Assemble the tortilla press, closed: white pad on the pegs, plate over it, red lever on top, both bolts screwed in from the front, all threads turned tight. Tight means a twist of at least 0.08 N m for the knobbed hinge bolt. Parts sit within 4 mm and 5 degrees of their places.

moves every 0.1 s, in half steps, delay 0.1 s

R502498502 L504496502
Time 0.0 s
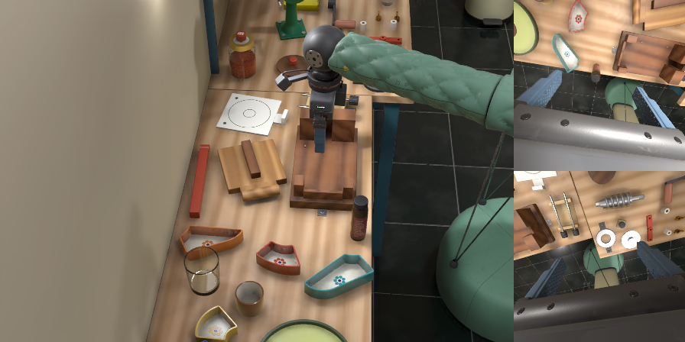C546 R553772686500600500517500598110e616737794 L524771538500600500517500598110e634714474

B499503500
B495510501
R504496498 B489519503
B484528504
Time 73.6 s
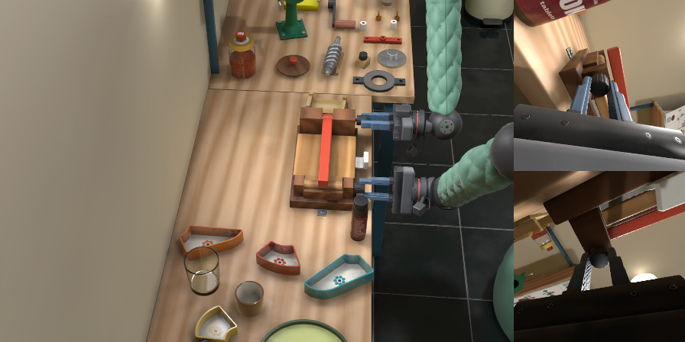C546 R556834617401500511489477403026e618727677 L550844564401500512506416554027e614738488

R502496502484500502500 L502496500484500502500
hold
hold
hold
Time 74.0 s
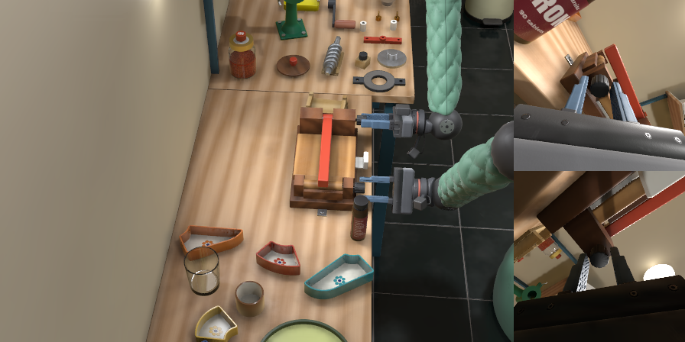C546 R556834617401500511489465407034e618727678 L550844564401500511507423564035e614738489

hold
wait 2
R502498502542500496500e496508492 L502496502544500496500
R502498502586500492500e504488458 L502496502586500492500
R502498498602500490500e508482448 L502498496602500490500e524582416
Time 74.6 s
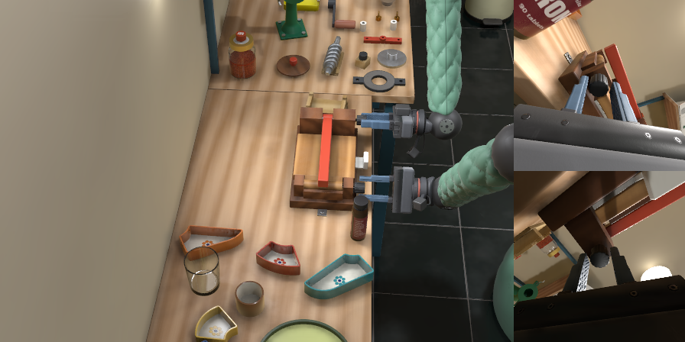C546 R556835617401500511489487401034e619725674 L550843564401500511505411545035e617746478

R504494496600500490500e504494472 L502496498602500490500e510544464
R502496506602500488500e498506494 L502496504604502490500e500518494
R502498508604500488500e494510502 L502496508602502490500e496506504
R502498504602500490500e492512498 L502498504600500490500e496506504
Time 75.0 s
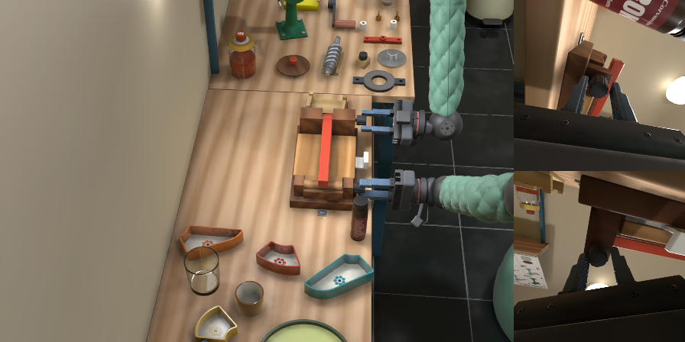C546 R556834617401500511491560421034e620723671 L550843564401500511497405470035e619751473

R502498500602500490500e494512496 L502498500602500490500e496508502
R502496498602500490500e494510498 L502498498602500490500e496506502
R502496500602500490500e494510500 L502496500602500490500e496504504
R502496502600500490500e494510500 L502496502600500490500e494504506
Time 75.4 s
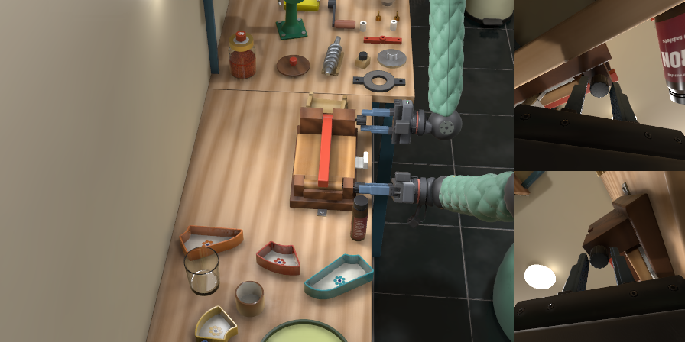C546 R556834617401500511497597477034e620723670 L550844564401500511491445417035e619751473

R502498504602500488500e494512500 L502496504602500490500e494506504
R502498502602500488500e494510500 L502496502602500490500e496506504
R502498502602500490500e494512500 L504498500602500490500e496506504
R502496500604500490500e494512498 L504498500604500490500e496504504
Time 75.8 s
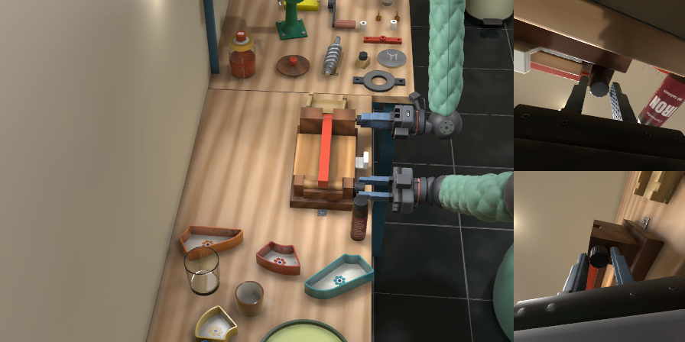C546 R556835617401500511507581559034e620723670 L550843564401500511489528405035e619751473

R502496500602500490500e494510500 L502496502602502490500e496504504
R504496502602500490500e494510500 L502496502602502490500e496504504
R504498502604500488500e494510500 L502496502604500488500e496506504
R502498502602500488500e494510500 L502496502602500488500e496506506
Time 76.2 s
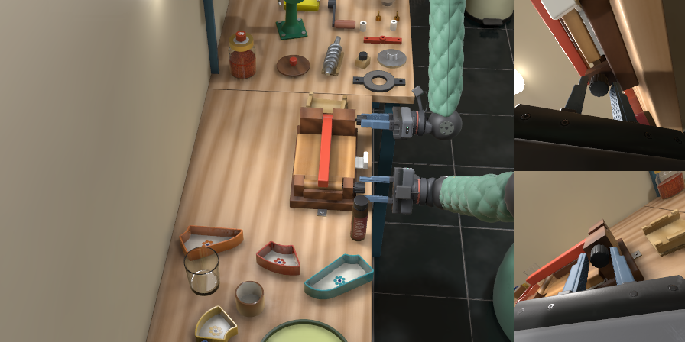C546 R556834617401500511511516598034e620723670 L550844564401500512494588452035e619751473

R502496502600500490500e494510498 L502496502602500490500e494506506
R502496502602500490500e494512498 L502498502602500490500e494506506
R502498502604500490500e494512498 L502498502604500488500e496506504
R502498502604500490500e494512500 L502496502602500488500e496506504
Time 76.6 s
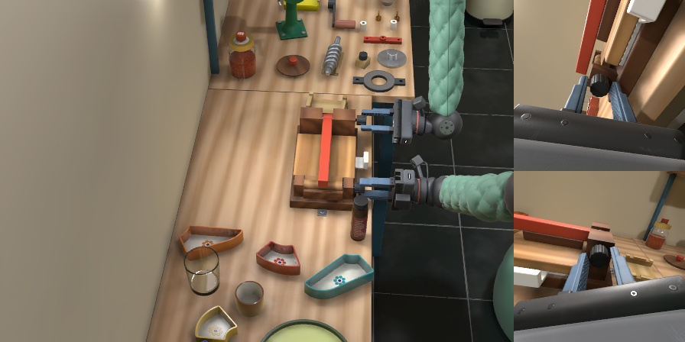C546 R556834617401500511509442581034e620723670 L550844564401500511503596528035e619751473

R502496500600500490500e494510500 L502496502600500490500e496504504
R502496500600500490500e494510500 L502496500602500490500e494506506
R502498502604500488500e494510498 L502496500604500490500e496506506
R502498502604500488500e494510498 L502496502604500490500e496506504
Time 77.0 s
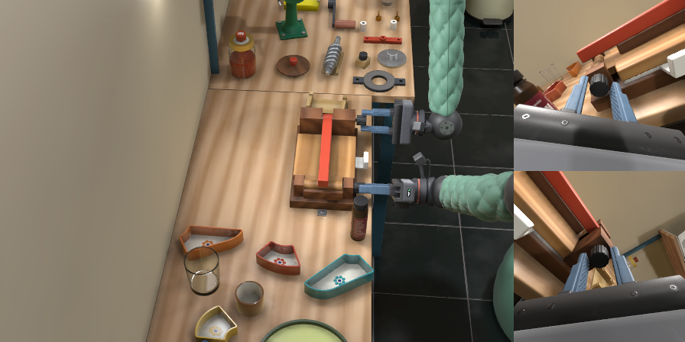C546 R556834617401500511503404528034e620723670 L550844564401500511509558581035e619751473

R502498502602500490500e494512498 L502498502602500490500e496506504
R502496502602500490500e494512500 L502496502602500490500e496506504
R502496502598500490489e494512500 L502496502598500490489e496504504
R504496502568500494500e494510498 L502496502568500492500e496504504
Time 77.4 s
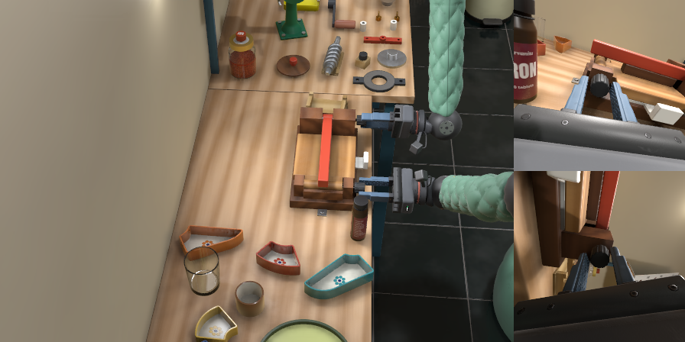C546 R556835617401500511494412453034e620723670 L550843564401500511511484598035e619751473

Re492516506
R504498500470500504500 L502498500468500504500e488492522
R502498502422500508500e482538544 L502498502420500508497e478464550
R502498504402500510496e490520516 L502498504400500510500e478460554
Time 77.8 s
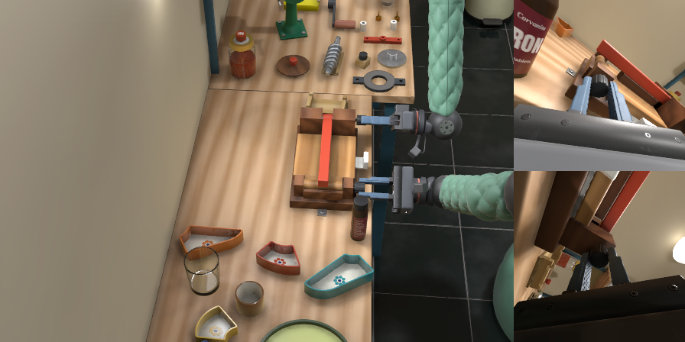C546 R556834617401500511493419442026e618726677 L550843564401500511511472595026e617747477

R502498502400500510500e494512498 L502498502398500510500e484476540
R502498500402500510500e496510498 L502498500402500510500e490490524
R502498500402500510500e496510498 L502498500402500510500e492496516
R502498500404500510500e496510498 L502498500402500510500e492500510
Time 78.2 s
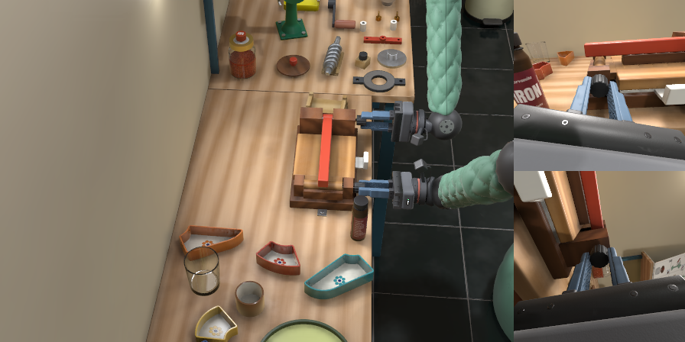C546 R556834617401500511501401512026e618727677 L550843564401500511510546588026e615742483

R502498502406500510500e494510498 L502498500402500510500e496508502
R502498502404500510500e496508498 L502496500402500510500e496508502
R502498502402500510500e496508498 L502496500402500510500e496508500
R502498502402500510500e496510500 L502496500402498510500e496510500
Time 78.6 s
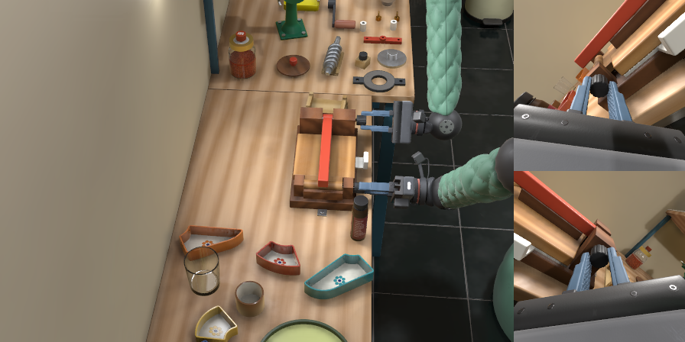C546 R556834617401500511508434575026e618727677 L550843564401499512504594535026e615742483

R502498502402500510500e496510500 L502496500402498510500e494506502
R502498502404500510500e496508498 L502496500402500510500e494500510
R502498502404500510500e496508498 L502496500400500510500e496508502
R502498502404500510500e496508500 L502496500402498510500e496512498
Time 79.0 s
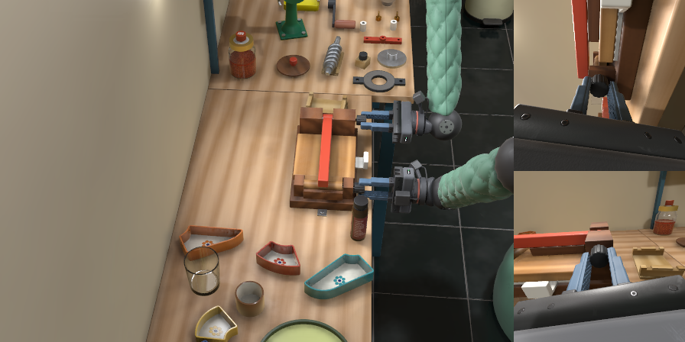C546 R556834617401500511511492599026e618727677 L550843564401500512496596471026e615742484

R502498502402500510500e496510500 L502496500402498510500e492506506
R502498502404500510500e496508500 L502496500402498510500e494510500
R502498502402500510500e496508500 L502496500400500510500e496512498
R502498500402500510500e496508500 L502496500402500510500e494506504
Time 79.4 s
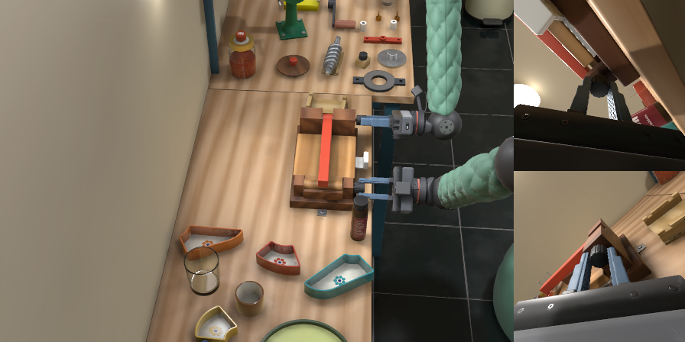C546 R556834617401500511508568573026e618727677 L550844564401500512489543410026e616742483

R502498502404500510500e496508500 L502496500404498512500e494512500
R502498502406500510500e496508500 L502496500404498512500e496512500
R502498502402500510500e496508500 L502496500400500510500e494504506
R502498502404500510500e496508498 L502496500402500510500e492500512
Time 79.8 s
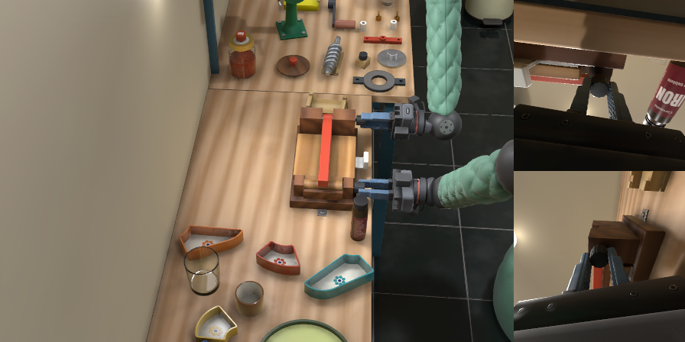C546 R556834617401500512502598518026e618727677 L550844564401500512489479403026e616743482

R502498502402500510500e496508498 L502496502402498512500e492510504
R502498502404500510500e496510500 L502496502404498510500e494510502
R502498502404500510500e496510500 L502496500404500510500e496508502
R502498502402500510500e496510498 L502496500400500512500e496510500
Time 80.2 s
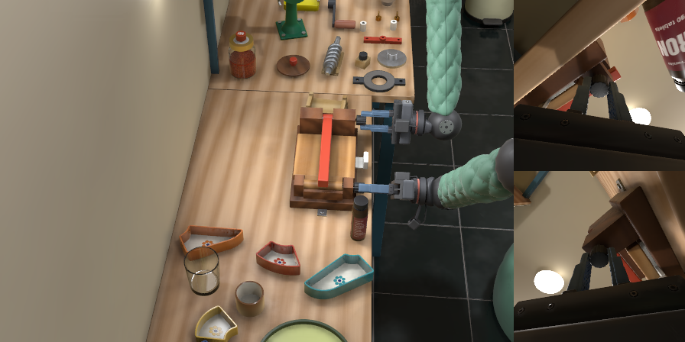C546 R556834617401500512493580441026e618727677 L550844564401500511494414449026e615742483

R502498502404500510500e496510498 L502496500400500510500e494508504
R502498502404500510500e494510498 L502496502402500510500e492500512
R502498502400500510500e494510498 L502496502400500512500e484484538
R502498502400500510510e496510498 L502496502400500510509e486484538
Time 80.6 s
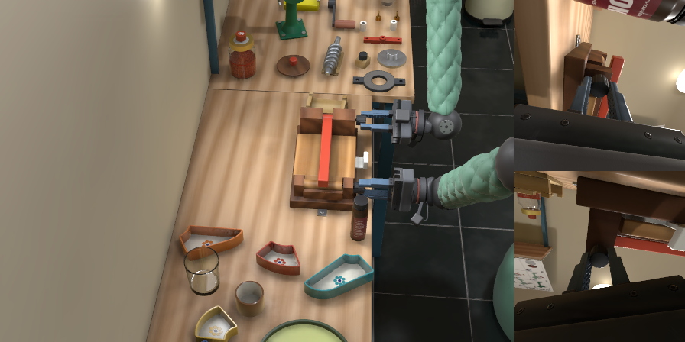C546 R556834617401500511489519403026e618727677 L549843564401500511503402521026e614740486

R502498502426500508508e496510498 L502496502424500508500e492498520
R502498500460500504500e496510498 L502496502460500506500e494508506
R502498500484500502500 L502496502484500502500
hold
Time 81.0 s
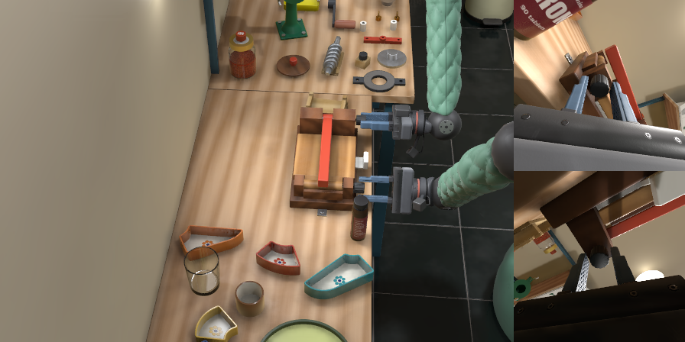C546 R556835617401500511489474404034e618727677 L549844564401500511507423563035e614738489

hold
hold
hold
hold
R502496502542500496500e500496476 L502498500542500496500
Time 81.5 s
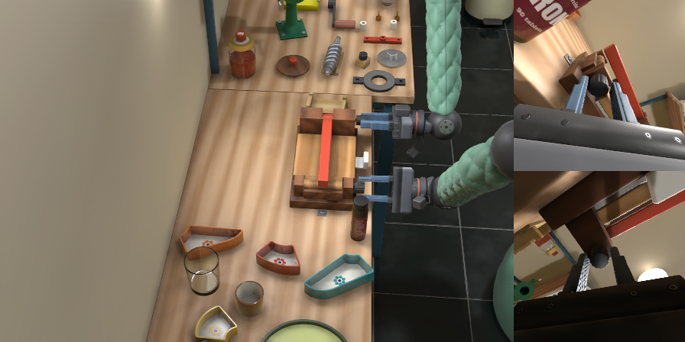C546 R556835617401500511489473404034e618727677 L550843564401500511507423563035e614738489

R502496502584500492500e508478448 L502498502586500492500
R504496498600500490500e506488460 L502498496602500490500e524584414
R504496498600500490500e498504490 L502496498602500490500e512544460
R502498508602500488500e494510502 L502494504604502490500e500516492
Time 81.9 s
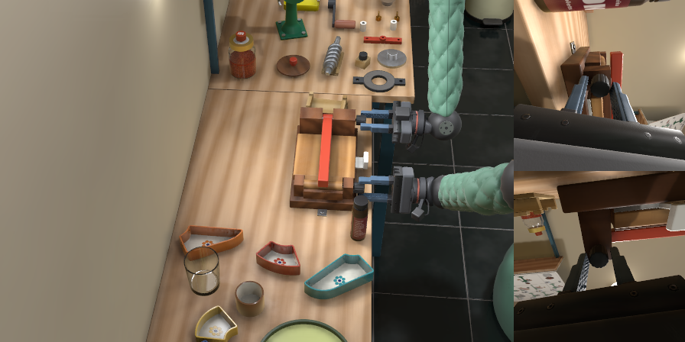C546 R556834616401500511489532406034e620723671 L549844563401500511501400508035e619751473

R500498508598500488500e494510500 L502496506602502490500e494506504
R502498504598500490500e494512498 L502498504602500490500e496508504
R502498498600500490500e494512498 L502498500600500490500e496508502
R502496498600500490500e494510498 L502496498600500490500e496506502
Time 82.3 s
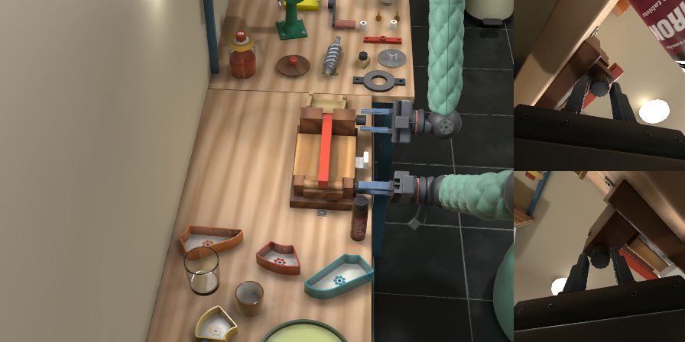C546 R556835617401500511495588454034e620723671 L549844564401500511493423437035e619751473

R502496500602500490500e494510500 L502496500604500490500e494504504
R502498502602500490500e494512500 L504498502604500490500e494506506
R502498504600500490500e496510500 L502496504602500490500e494506506
R502496502600500490500e496508500 L502496502602500490500e494506502
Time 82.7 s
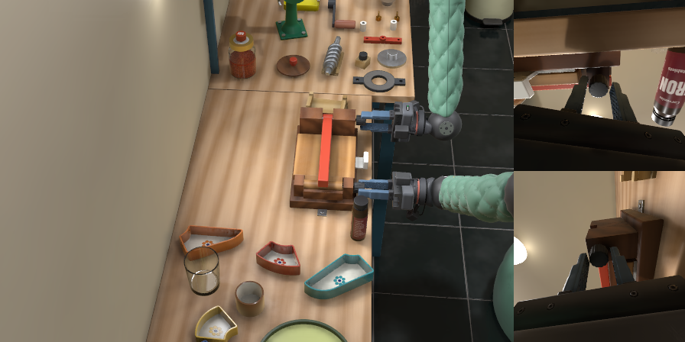C546 R556834617401500511503596529034e620723670 L550844564401500511489491401035e619751473

R504496500598500490500e494510500 L502496500600500490500e496506504
R502496500600500490500e494510500 L502496500602500490500e494504504
R502498502600500488500e494510500 L502498502602500490500e494506506
R502498502602500488500e494510500 L502498502602500488500e496506506
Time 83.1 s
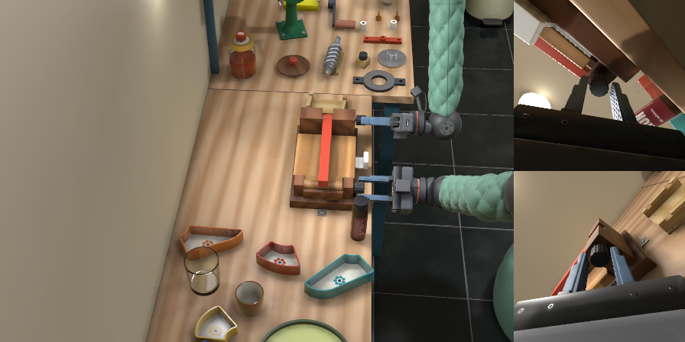C546 R556834617401500511509558581034e620723670 L549843564401500511490555417035e619751473

R502498502600500490500e494512500 L502496502602500488500e496504504
R502496502600500490500e494512498 L504496502602500490500e496506504
R502496502600500490500e496510498 L504496502602500490500e494506506
R502496502600500490500e494510500 L502496502602500490500e494506506
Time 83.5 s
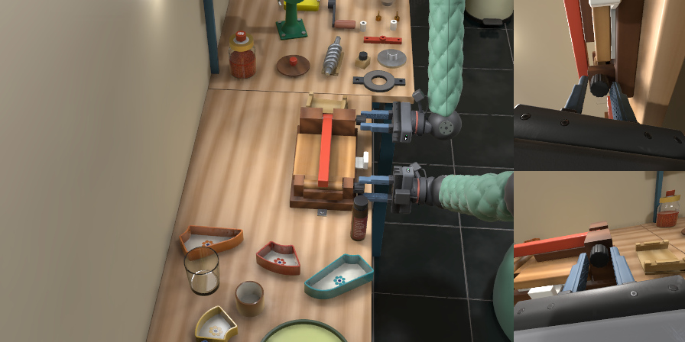C546 R556834617401500511511475596034e620723671 L550844564401500511499599489035e619751473

R502498502600500490500e494512500 L502496502602500490500e494506504
R502498502600500490500e494512498 L502498500602500490500e496506504
R504498502600500490500e494510498 L502498500602500490500e496506504
R504496500600500490500e494510500 L502496502600500490500e496504504
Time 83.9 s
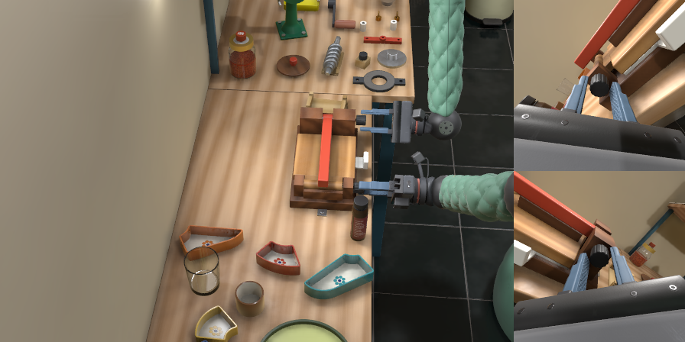C546 R556835617401500511506415553034e620723671 L550844564401500511507579561035e619751473

R502496500602500490500e494510500 L502496502602502490500e496504504
R502496502602500490500e494510500 L502496502604502490500e496506504
R502496502598500490500e494510500 L502496502602500490500e496506504
R502498502600500490500e494512498 L502498502602500488500e494506506
